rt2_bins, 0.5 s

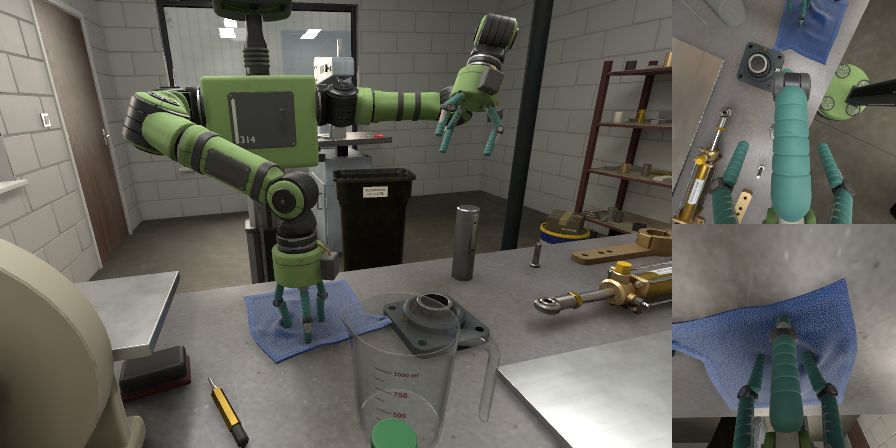R 528 24 13, 1 2 -100, 50 -86 -1, 59. L 434 344 284, 21 -41 -89, -64 -74 20, 102. Camera 1049 -37 372, -92 21 -32, 24 97 -3

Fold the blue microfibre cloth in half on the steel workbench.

0 128 128 128 128 128 128 110 130 111 119 169 145 88 0
